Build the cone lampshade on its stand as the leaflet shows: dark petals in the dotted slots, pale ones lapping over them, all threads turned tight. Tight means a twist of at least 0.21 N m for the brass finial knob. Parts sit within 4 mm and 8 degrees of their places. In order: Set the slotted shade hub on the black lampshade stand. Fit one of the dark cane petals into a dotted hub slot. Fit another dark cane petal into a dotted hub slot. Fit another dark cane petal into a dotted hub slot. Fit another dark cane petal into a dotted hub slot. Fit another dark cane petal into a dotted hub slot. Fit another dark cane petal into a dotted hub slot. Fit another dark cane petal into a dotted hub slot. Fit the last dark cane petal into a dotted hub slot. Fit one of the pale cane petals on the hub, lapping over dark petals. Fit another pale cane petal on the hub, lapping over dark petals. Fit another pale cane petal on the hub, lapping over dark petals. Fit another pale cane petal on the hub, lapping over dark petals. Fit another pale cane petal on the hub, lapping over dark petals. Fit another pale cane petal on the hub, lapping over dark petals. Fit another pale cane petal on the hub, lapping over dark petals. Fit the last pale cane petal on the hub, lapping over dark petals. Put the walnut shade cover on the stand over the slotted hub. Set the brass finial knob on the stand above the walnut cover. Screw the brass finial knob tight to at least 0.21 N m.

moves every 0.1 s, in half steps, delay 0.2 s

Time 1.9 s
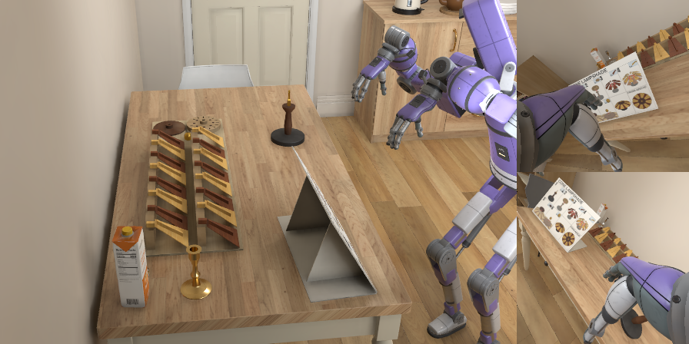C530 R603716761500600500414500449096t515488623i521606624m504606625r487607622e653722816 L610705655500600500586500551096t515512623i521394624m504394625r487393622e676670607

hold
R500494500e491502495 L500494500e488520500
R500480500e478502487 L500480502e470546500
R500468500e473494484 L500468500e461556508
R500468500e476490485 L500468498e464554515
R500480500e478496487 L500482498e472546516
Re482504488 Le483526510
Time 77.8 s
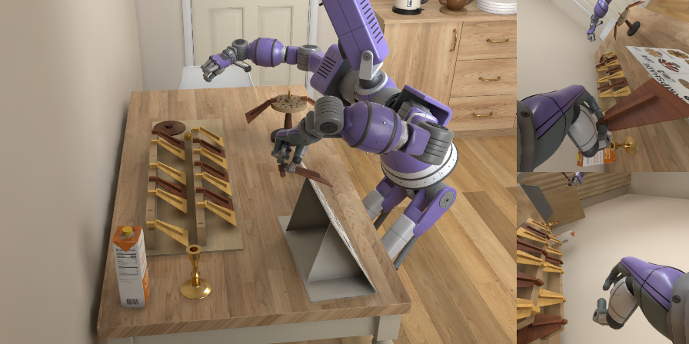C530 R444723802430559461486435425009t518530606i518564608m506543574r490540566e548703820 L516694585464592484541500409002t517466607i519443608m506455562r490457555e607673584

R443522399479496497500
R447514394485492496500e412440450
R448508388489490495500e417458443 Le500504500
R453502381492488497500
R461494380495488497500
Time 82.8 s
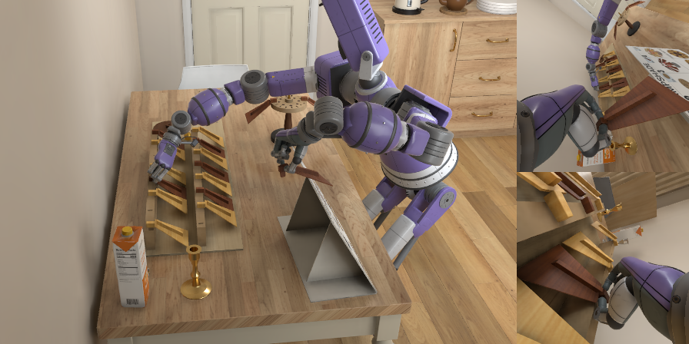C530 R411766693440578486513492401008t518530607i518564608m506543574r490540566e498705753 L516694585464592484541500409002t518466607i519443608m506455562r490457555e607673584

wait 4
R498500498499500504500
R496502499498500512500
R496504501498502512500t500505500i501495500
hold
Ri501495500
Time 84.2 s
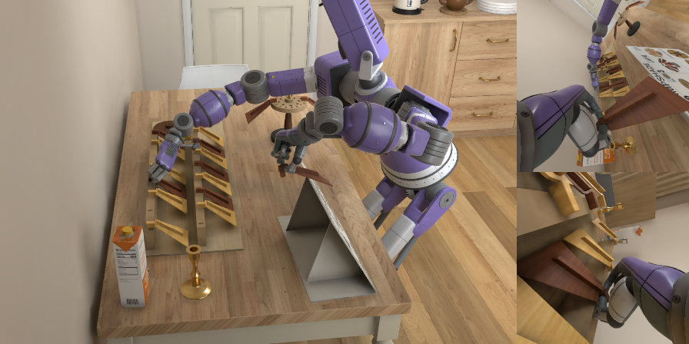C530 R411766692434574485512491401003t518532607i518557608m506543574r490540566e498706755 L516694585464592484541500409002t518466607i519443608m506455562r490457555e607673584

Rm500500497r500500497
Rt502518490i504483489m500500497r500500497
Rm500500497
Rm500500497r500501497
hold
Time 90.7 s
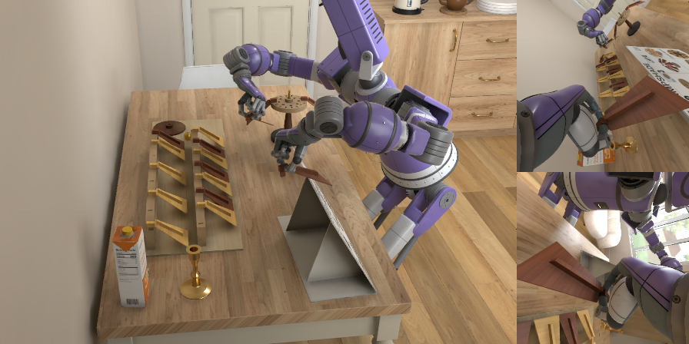C530 R494721717475581447591500458002t518535606i519557608m507545563r490543555e523702805 L516694585464592484541500409002t518466607i519444608m506455562r490457555e607673584

R526492480500476498500e482488484
R522492483500478498500e481488482
R518494487500480500500e484486484
R517494490500482500500e488486489
R515494492500486500500e491488491
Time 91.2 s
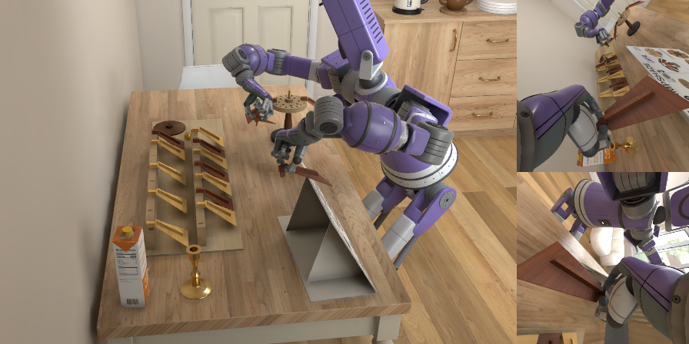C530 R501719712488581443598500479002t518534606i519557608m507545563r490543555e518699800 L516694585464592484541500409002t518466607i519444608m506455562r490457555e607673584

R511494494500490500500e493488493
R509496495500490500500e493488493
R506498497
R504498499500496500500
R502500500
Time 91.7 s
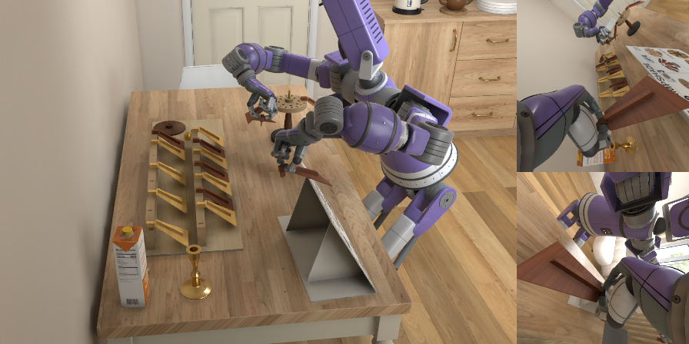C530 R504718710493581442599500488002t518534606i519557608m507545563r490543555e516696799 L516694585464592484541500409002t518466607i519444608m506455562r490457555e607673584

hold
hold
hold
R536488495501480496500 L501480524500514500500
R567480489503462492500 L503462552500530500500
R567490489503460494500 L505470580500548500500
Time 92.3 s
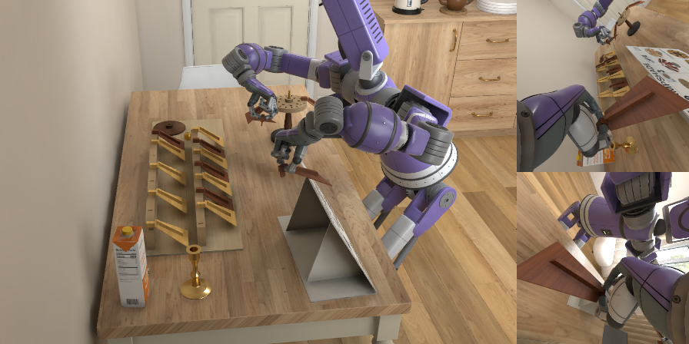C530 R508717710498582442600499495002t518534606i519557608m507545563r490543555e515696797 L516692587464592485537500407002t518466607i519444608m506455562r490457555e606672585

R551504491503468495500 L508492602500562500500
R527508494501484496500 L511506609500570500500
L515510605502572500500
L518510598502574500500
R500498500500500500500 L521508590502572502500e454492517
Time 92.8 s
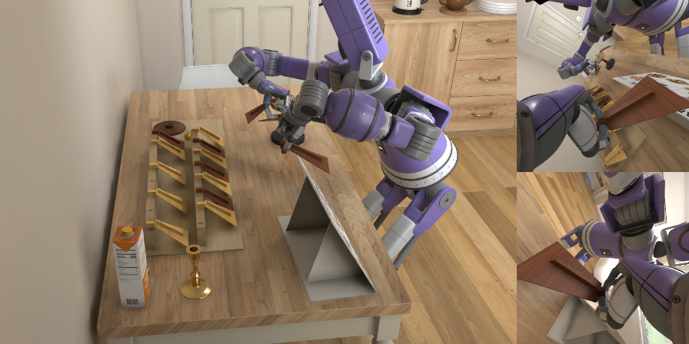C530 R520716708514582445598495518002t518534606i519557608m507545563r490543555e511697792 L519689614461592507482500402002t518466607i519444608m506455562r490457555e596671587

L523510580502572500500
R500500500 L522510568502568500500
L517512550502554500500
L513512535500538500500
L506508517500520500500
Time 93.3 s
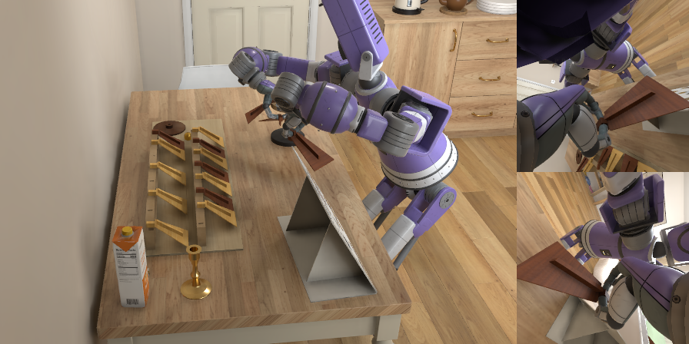C530 R520716708514582445598495518002t518534606i519557608m507545563r490543555e511697792 L525692634472591529428500431002t518466607i519444608m506455562r490457555e584670591

hold
L500500500
hold
hold
B500498499
B499495498
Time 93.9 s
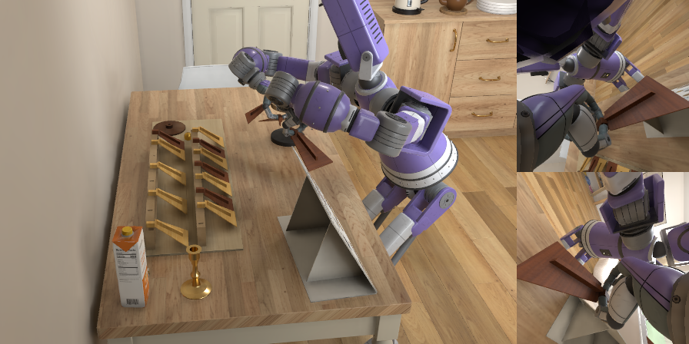C530 R520716708514582445598495518002t518534606i519557608m507545563r490543555e511697792 L526693637475591532422500437002t518466607i519444608m506455562r490457555e582671592

B498492496
B497488494
Ri504482486 B496484493
B495481492
B495479491
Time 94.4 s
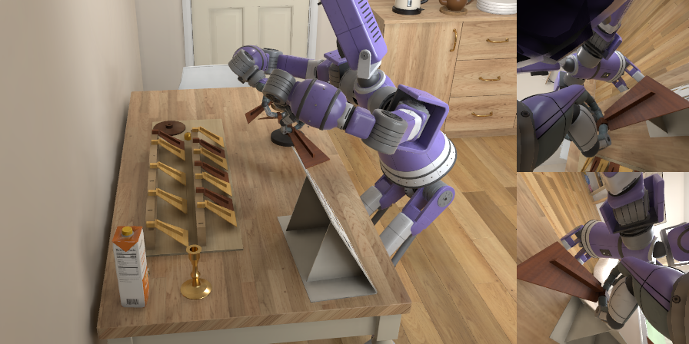C530 R519716714513582445599495516002t518534606i519557608m507545563r490543555e511697799 L523693643475591532421500438002t518466607i519444608m506455562r490457555e579671598

B495476489
B494473488
B493471487
B492468486
B491466484
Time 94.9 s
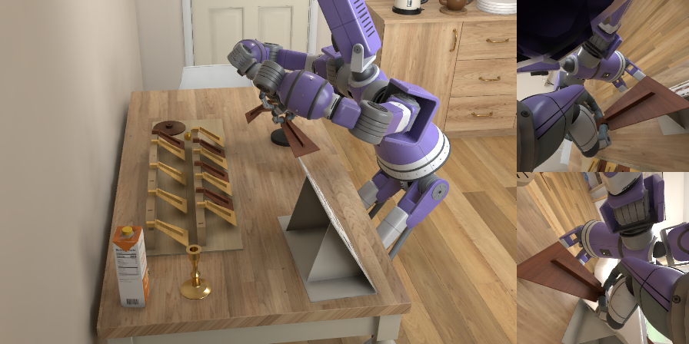C530 R516716732511582444599495512002t518534606i518557608m507545563r490543555e512697816 L518693661476591533419500442002t518466607i519444608m506455562r490457555e572671613

B491464483
B491464484
B491462483
B491461482
B491462482
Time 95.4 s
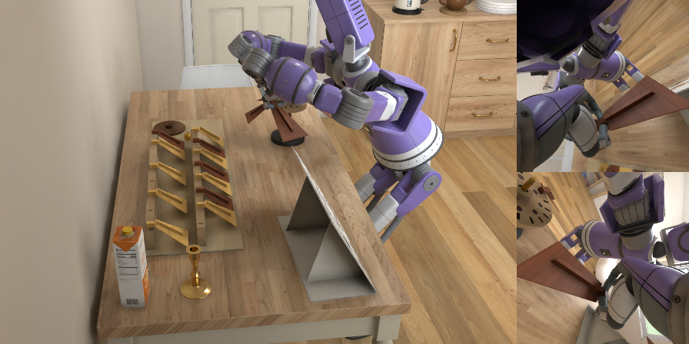C530 R514716757508582444600495506002t518534606i518557608m507545563r490543555e516697842 L512693686478591535415500447002t518466607i519444608m506455562r490457555e563671635

B490462483
B490462483
B490462483
B491463483
R500500500 B491463483
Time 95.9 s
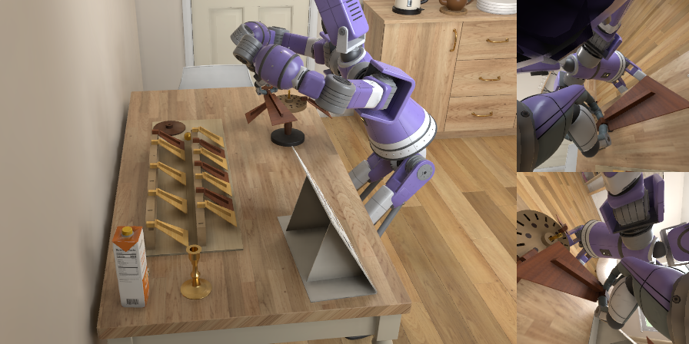C530 R514716785504582443600495499002t518534606i518557608m507545563r490543555e521697870 L507693715481591536412500453002t518466607i519444608m506455562r490457555e554671660

B492465484
B492467485
B492469486
B493471487
B494474488
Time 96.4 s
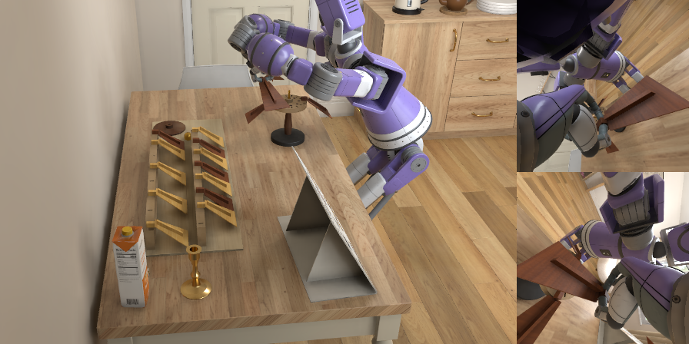C530 R516716810501582443600495493002t518534606i518557608m507545563r490543555e527697894 L504693740483591537409500458002t518466607i519444608m506455562r490457555e548671683

B495476489
B495479491
B495482492
B496485494
B498489495
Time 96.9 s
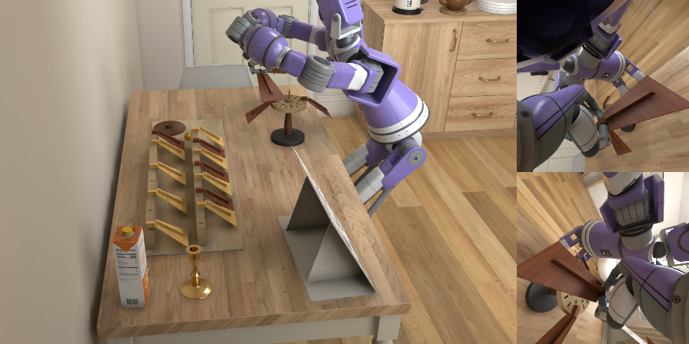C530 R517716827498582443599495489002t518534606i518557608m507545563r490543555e532697910 L503693757484591538408500462002t518466607i519444608m506455562r490457555e545671698

B499493496
B499496498
hold
hold
hold
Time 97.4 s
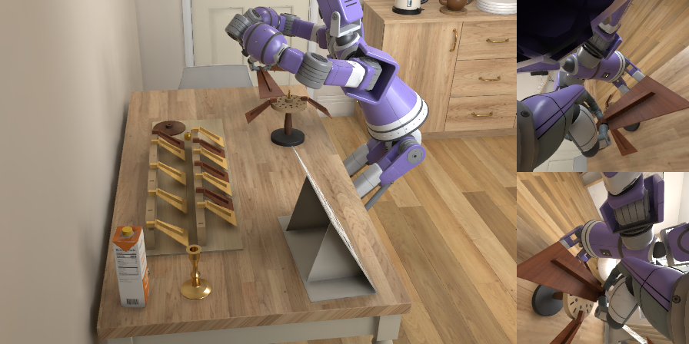C530 R518716831498582443599495488002t518534606i518557608m507545563r490543555e534697914 L503693762485591538407500463002t518466607i519444608m506455562r490457555e544671702

hold
hold
Rt502517492i504482485
hold
hold
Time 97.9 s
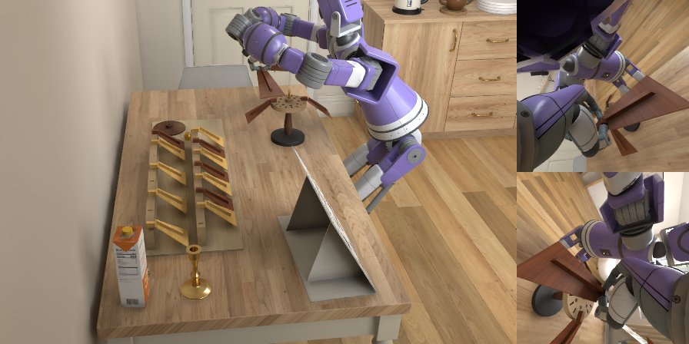C530 R518716831498582443599495488002t518534606i519557608m507545563r490543555e534697914 L503693761485591538407500463002t518466607i519444608m506455562r490457555e544671702

R517526492500490498500 L513500520500516500500
R534552485501478496500 L526506545500534500500
R544568482501472496500 L533534562500546500500
R546574480501472496500 L538566569500554500500
R532564485501480496500 L538582571502556500500
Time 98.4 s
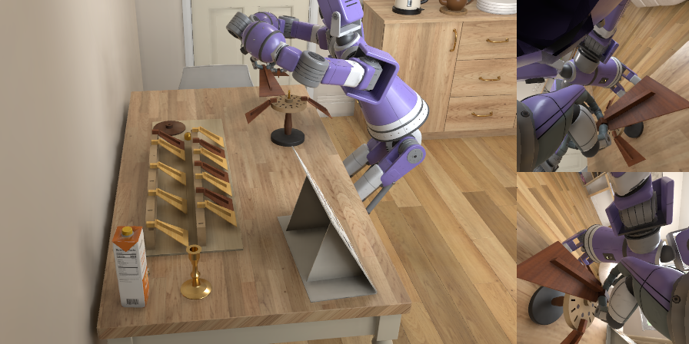C530 R524726828507583444600492502002t518534607i519557608m507545563r490543555e532701912 L508696770493591540401500483002t518466607i519444608m506455562r490457555e539671706

R517548494502488498500 L536584572502556498500
R508532497 L535586574500560498500e449530566
R502518500 L533588574500560500500
R500508502 L528586571500556500500
L525586565502554500500e461524584
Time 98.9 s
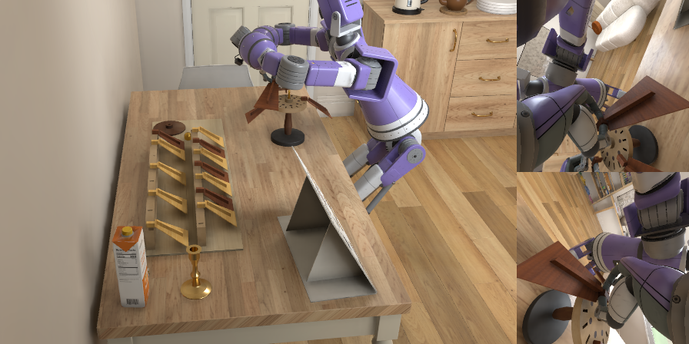C530 R530737826515583446599490512002t518534607i519557608m507545563r490543555e530707910 L518719790516591538407501537002t518466607i519444608m506455562r490457555e526680723

L517572546502538500500e477508564
L510556527500522500500
L504538512500512502500
L501524504
L500510502
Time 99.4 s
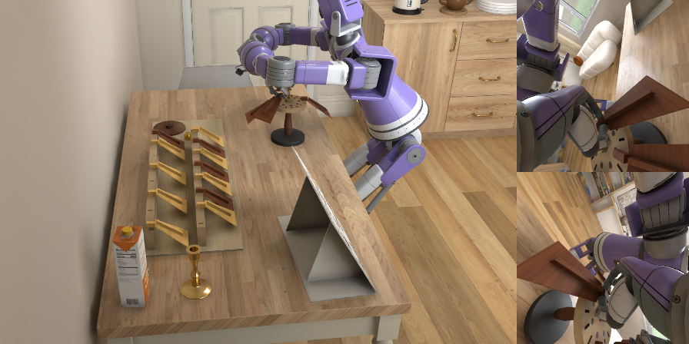C530 R530738826514583446599490512002t518534607i519557608m507545563r490543555e531707910 L523737800528591531424501565002t518466607i519444608m506455562r490457555e519686738

hold
hold
hold
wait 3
R500506498501500504500 L500502498497494496500
R502510498501498506500 L499504496495488493500
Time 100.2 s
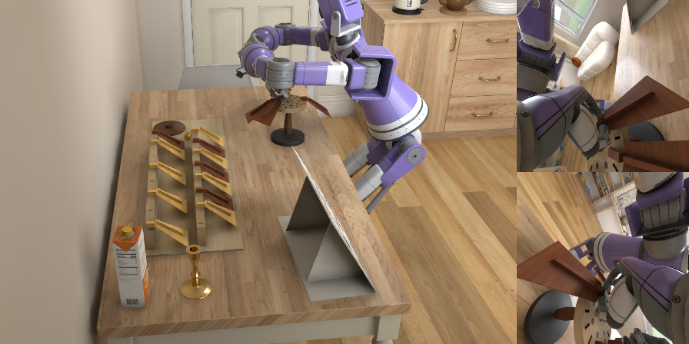C530 R530738826514583446599490512002t518534607i519557608m507545563r490543555e531707910 L523738801527591532424500565002t518466607i519444608m506455562r490457555e519686738

R502512498 L499506496495490495500
R500514498 L500508498
R500512500 L500510500
R500510500 L500510500
L500510500
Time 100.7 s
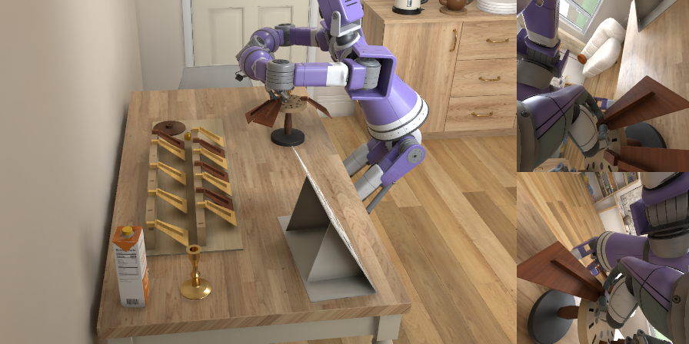C530 R530741826513583446599493513002t518534607i519557608m507545563r490543555e531707910 L523740800528591531420505560002t518466607i519444608m506455562r490457555e519688737

L500510500
L500508500
hold
hold
hold
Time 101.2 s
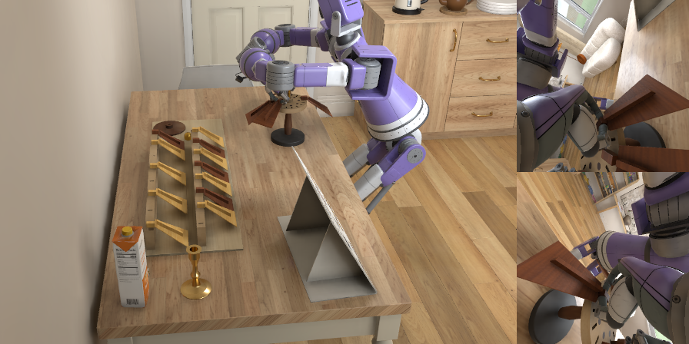C530 R530742826513583446599493513002t518534607i519557608m507545563r490543555e531708910 L523741800528591531420505560002t518466607i519444608m506455562r490457555e519689737

hold
R500500500
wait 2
L500496500
L500486500
L500482500
L500486500
hold
L500498500t500482490
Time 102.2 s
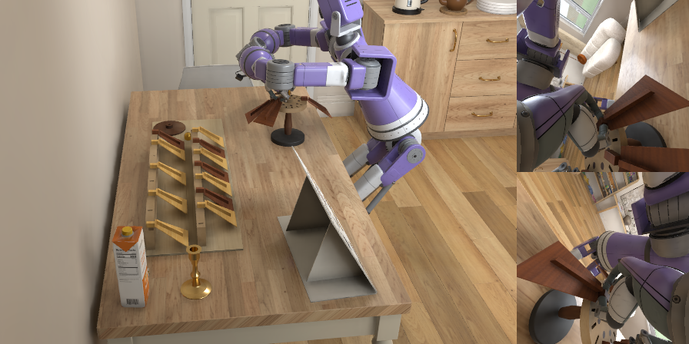C530 R530742826513583446599493513002t518534607i519557608m507545563r490543555e531708910 L523738800528591531420505560002t518466607i519444608m506455562r490457555e519687737

hold
hold
hold
hold
hold
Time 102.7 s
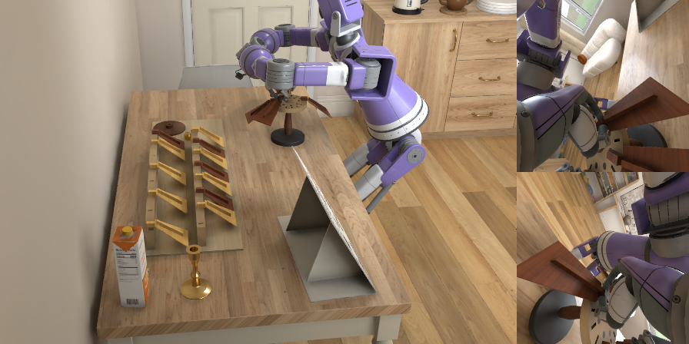C530 R530742826513583446599493513002t518534607i519557608m507545563r490543555e531708910 L523738800528591531420505560002t517466607i519444608m506455562r490457555e519687737

L500506502500496498500
L502512502500492498500
L502514500
L500514500
L500512500
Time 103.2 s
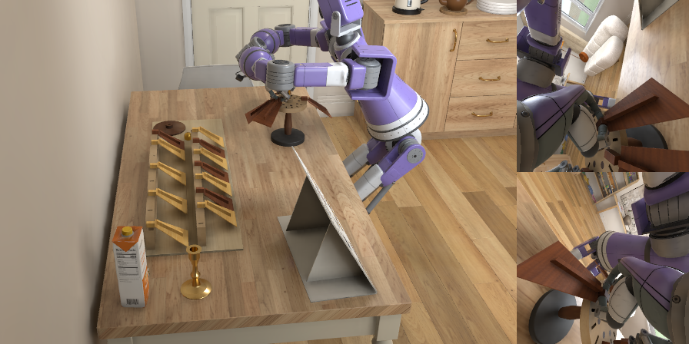C530 R530742826513583446599493513002t518534607i519557608m507545563r490543555e531708910 L523740800528591532418506557002t517466607i519444608m506455562r490457555e519688737

L500510500
hold
hold
hold
R500506502496500501500 L498500500501496494500
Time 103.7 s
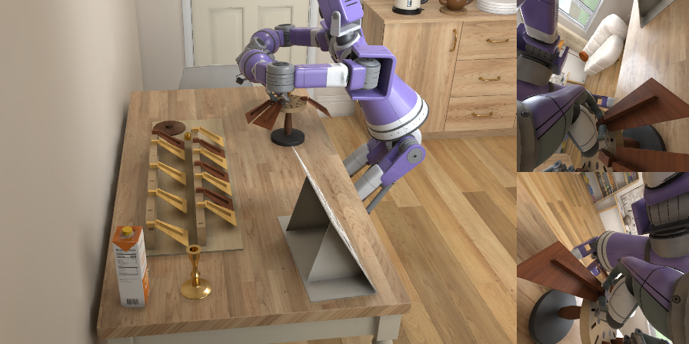C530 R530742826513583446599493513002t518534607i519557608m507545563r490543555e531708910 L523742800528591532418505557002t517466607i519444608m506455562r490457555e519690737

R500510502492500501500 L498500500501492490500
R500512500494500501500 L498506500501494492500
R500512500 L500512500
R500508500 L500514500
L500512500
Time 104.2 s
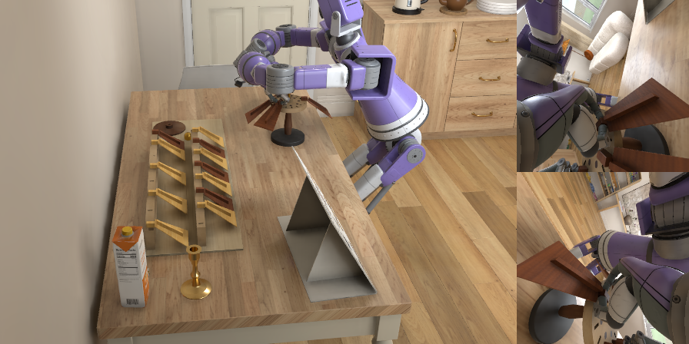C530 R530744826512581443599494513002t518534607i519557608m507545563r490543555e532709911 L523743800532589533416510554002t517466607i519444608m506455562r490457555e519692736

R502502500500502500500 L498506500500504500500
R502502500500504500500 L496502503500506500500
R502502500500504500500 L498500502
hold
hold
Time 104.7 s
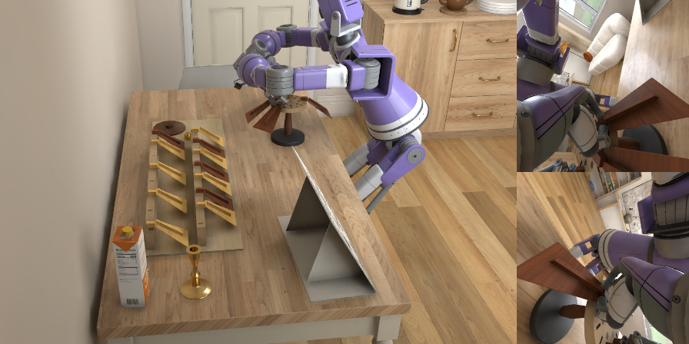C530 R530744826511581443599494511002t518534607i519557608m507545563r490543555e533709912 L523744800533589533418510556002t517466607i519444608m506455562r490457555e519693738

R500500500t501509496i502490494 Lt501491496i502510494
Rt500499500i500499500 L500498500t500501500i500501500
R500500500i500501500 Li500499500
Rt500498500i499502500 Lt500502500i500498500
Rt500498500i499503500 Lt500502500i500497500
Rt500497500i499503500 Lt500503500i500497500
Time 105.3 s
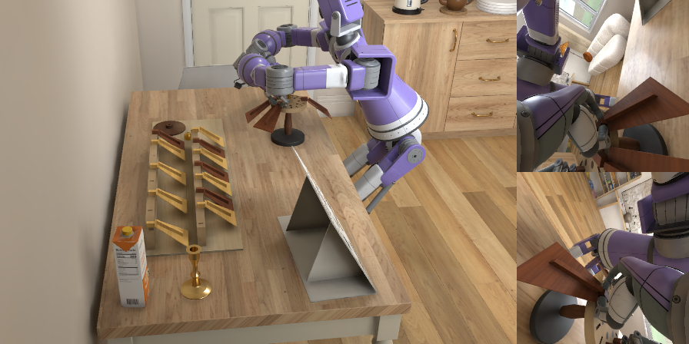C530 R530744826511581443599494511003t518533607i520558608m507545563r490543555e533709912 L523744800533589533418510556004t517467607i518442608m506455562r490457555e519693737

R500498500t500496500i499506500m500499504r500498504 Lt500504500i499494499m500501504r500501504
R500496502t500498500i499504500m500498507r500497506 L498496498t500502499m500502507r500501505
R499488508m500498507r500498507 L495486495t501500500m500502507r500500506
R496476513m500500506r500499506 L490478489500498500500t501499500m500500506r500501506
R493448507500502500500t499500500m500500505 L476468473500484500500m500500505
